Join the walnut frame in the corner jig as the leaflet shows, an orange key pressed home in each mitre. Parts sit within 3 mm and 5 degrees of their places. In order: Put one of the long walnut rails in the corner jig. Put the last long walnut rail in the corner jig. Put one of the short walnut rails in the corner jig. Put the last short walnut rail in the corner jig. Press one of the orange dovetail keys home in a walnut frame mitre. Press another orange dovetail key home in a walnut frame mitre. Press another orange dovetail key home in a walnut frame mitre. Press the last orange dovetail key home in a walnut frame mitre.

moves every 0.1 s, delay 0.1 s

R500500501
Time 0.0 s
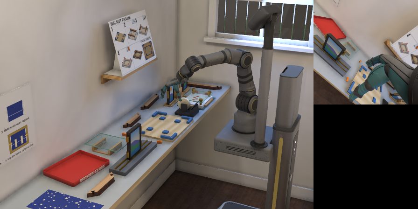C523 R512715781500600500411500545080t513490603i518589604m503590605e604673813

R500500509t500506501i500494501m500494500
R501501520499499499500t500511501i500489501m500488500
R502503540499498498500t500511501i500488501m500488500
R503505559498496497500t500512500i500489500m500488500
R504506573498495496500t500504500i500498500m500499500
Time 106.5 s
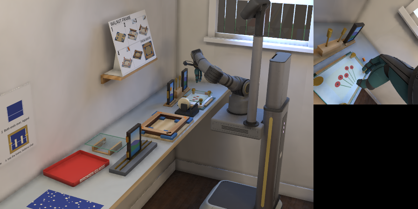C523 R565748955496600492540509591026t512520604i517559605m504559605e570704860

R540511571500518500500e477496572
R538523568500516501500e481503571
R535534563500515501500
R527546550500513501500
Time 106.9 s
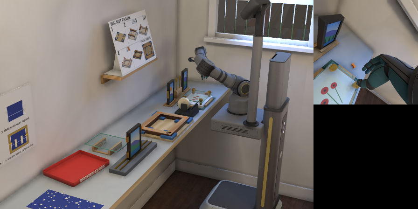C523 R577752977495599491557510582026t512520604i517559605m504559605e563704882

R520552537501511500500
R512548522501508500500
R506539512501505500500
R503527506
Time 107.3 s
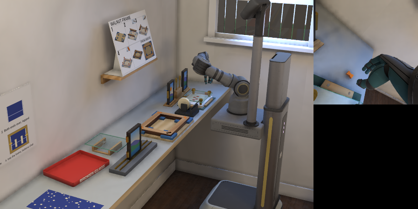C523 R583767988494599492566510575026t512520604i517559605m504559605e561709894

R501518503500502501500
hold
R500505500
hold
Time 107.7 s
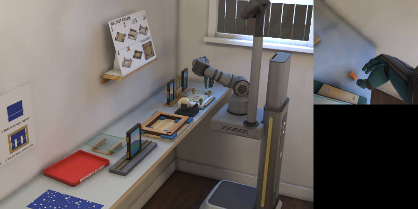C523 R584773989493599492567511573026t512520604i517559605m504559605e560710895

hold
hold
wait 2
R498508503500499500500
R496516506500498500500
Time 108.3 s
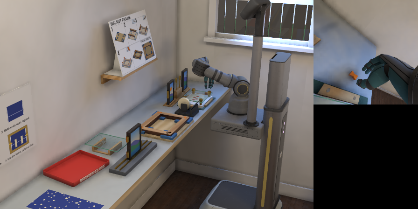C523 R584773989493599492567511573026t512520604i517559605m504559605e560710895

R496524507
R497527505500498500500t500503500i500497500m500497500
R499523503t500505500i500495500m500495500
R500517501i500495500m500495500e497509503
